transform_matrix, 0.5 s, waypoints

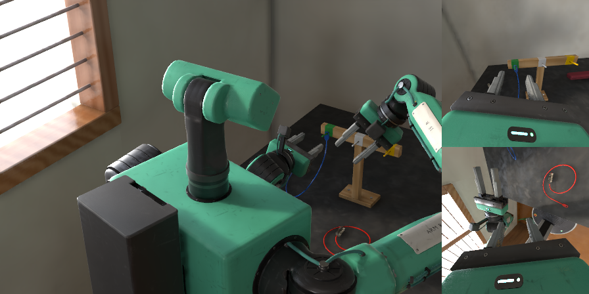R 579 111 278, -42 51 -75, 29 -71 -64, 49. L 617 271 214, 98 20 -9, 17 -95 -26, 48. Camera -618 -833 1200, 55 65 -52, 75 -66 -4
right matrix: 0.860 0.292 -0.420 0.579 0.488 -0.711 0.506 0.111 -0.151 -0.640 -0.753 0.278; gripper: 0.049
left matrix: 0.136 0.169 0.976 0.617 -0.234 -0.952 0.197 0.271 0.963 -0.256 -0.090 0.214; gripper: 0.048

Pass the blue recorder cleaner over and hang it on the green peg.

right matrix: 0.860 0.291 -0.420 0.579 0.488 -0.711 0.506 0.111 -0.151 -0.640 -0.753 0.278
left matrix: 0.137 0.170 0.976 0.582 -0.235 -0.952 0.199 0.264 0.962 -0.256 -0.090 0.217; gripper: 0.051
